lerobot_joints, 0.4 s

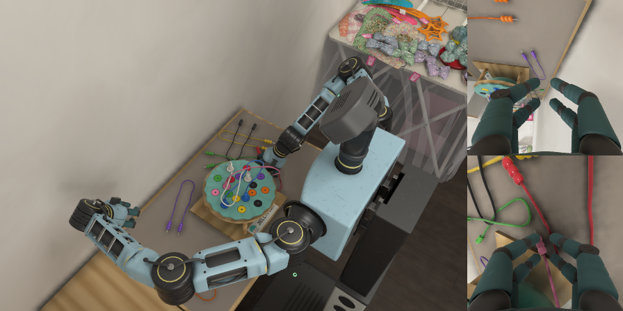R joints 78 58 -121 126 -144 49 73, 384 -161 30, 33 19 -93, -89 -26 -37, 14, tips 19 -15 131, 19 15 131, -19 15 131, -19 -15 131. L joints 89 61 -96 66 -53 76 9, 555 338 222, 10 -57 -82, 98 18 -1, 14, tips 19 15 131, 19 -15 131, -19 -15 131, -19 15 131. Torso joints 752. Base. Camera -92 681 1360, 36 -49 -79, -80 -60 0
{"right_j1.pos": 77.6, "right_j2.pos": 57.7, "right_j3.pos": -120.7, "right_j4.pos": 125.5, "right_j5.pos": -144.4, "right_j6.pos": 48.9, "right_j7.pos": 73.3, "right_grip.pos": 12, "right_thumb_x.pos": 18.6, "right_thumb_y.pos": -14.9, "right_thumb_z.pos": 131.0, "right_index_x.pos": 18.6, "right_index_y.pos": 14.8, "right_index_z.pos": 131.2, "right_middle_x.pos": -18.6, "right_middle_y.pos": 15.2, "right_middle_z.pos": 131.1, "right_ring_x.pos": -18.6, "right_ring_y.pos": -15.1, "right_ring_z.pos": 131.0, "left_j1.pos": 89.4, "left_j2.pos": 61.1, "left_j3.pos": -96.2, "left_j4.pos": 66.4, "left_j5.pos": -52.7, "left_j6.pos": 76.3, "left_j7.pos": 9.1, "left_grip.pos": 13, "left_thumb_x.pos": 18.6, "left_thumb_y.pos": 15.2, "left_thumb_z.pos": 131.2, "left_index_x.pos": 18.6, "left_index_y.pos": -15.2, "left_index_z.pos": 131.0, "left_middle_x.pos": -18.6, "left_middle_y.pos": -15.2, "left_middle_z.pos": 131.2, "left_ring_x.pos": -18.6, "left_ring_y.pos": 15.1, "left_ring_z.pos": 131.1, "t1.pos": 752.2, "forward.pos": 0.0, "left.pos": 0.0, "turn_left.pos": 0.0}

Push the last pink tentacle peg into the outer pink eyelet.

{"right_j1.pos": 76.8, "right_j2.pos": 57.5, "right_j3.pos": -120.4, "right_j4.pos": 124.9, "right_j5.pos": -144.8, "right_j6.pos": 48.7, "right_j7.pos": 73.4, "right_grip.pos": 7, "right_thumb_x.pos": 18.6, "right_thumb_y.pos": -9.9, "right_thumb_z.pos": 131.0, "right_index_x.pos": 18.6, "right_index_y.pos": 9.8, "right_index_z.pos": 131.2, "right_middle_x.pos": -18.6, "right_middle_y.pos": 10.2, "right_middle_z.pos": 131.1, "right_ring_x.pos": -18.6, "right_ring_y.pos": -10.1, "right_ring_z.pos": 131.0, "left_j1.pos": 89.3, "left_j2.pos": 61.1, "left_j3.pos": -96.2, "left_j4.pos": 66.4, "left_j5.pos": -52.6, "left_j6.pos": 76.2, "left_j7.pos": 9.0, "left_grip.pos": 13, "left_thumb_x.pos": 18.6, "left_thumb_y.pos": 15.3, "left_thumb_z.pos": 131.2, "left_index_x.pos": 18.6, "left_index_y.pos": -14.7, "left_index_z.pos": 131.3, "left_middle_x.pos": -18.6, "left_middle_y.pos": -14.8, "left_middle_z.pos": 131.2, "left_ring_x.pos": -18.6, "left_ring_y.pos": 15.0, "left_ring_z.pos": 131.1, "t1.pos": 753.2, "forward.pos": 0.1, "left.pos": 0.0, "turn_left.pos": 0.0}
